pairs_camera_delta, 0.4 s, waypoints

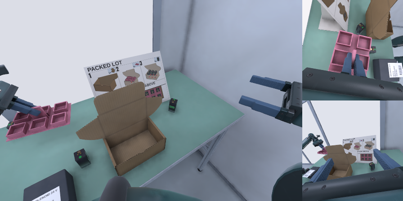R 265 -30 358, -76 -38 52, 64 -51 57, 110. L -407 37 477, 55 45 70, 37 61 -70, 7. Base. Camera 572, 0 -75 -67

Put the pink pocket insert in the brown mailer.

R: position x=+0 y=+0 z=+0 | L: position x=+50 y=+19 z=-108 rotation rx=+0.1 ry=+0.7 rz=-0.5 grip=-7 | base forward=+0 left=+0 turn_left=+0.0
